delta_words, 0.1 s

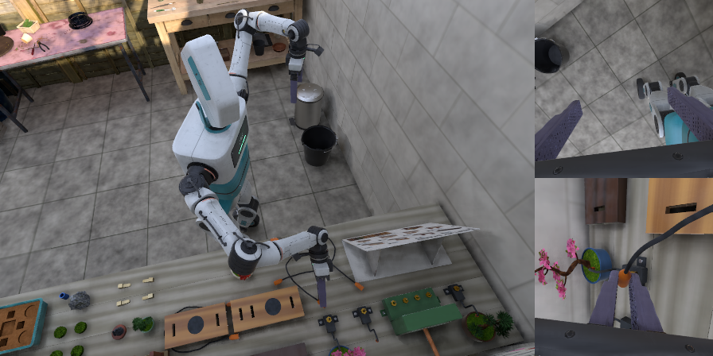R 137 1160 232, 6 71 -70, -3 71 71, 17. L 78 831 1023, 0 100 0, -23 0 -97, 128. Base. Camera 1273, -5 83 56, 100 6 0

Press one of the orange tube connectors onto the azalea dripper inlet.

R right 3 up 12 away 1 tipnear 1 ccw 10 tipleft 11 close 17 L right 0 B500500500
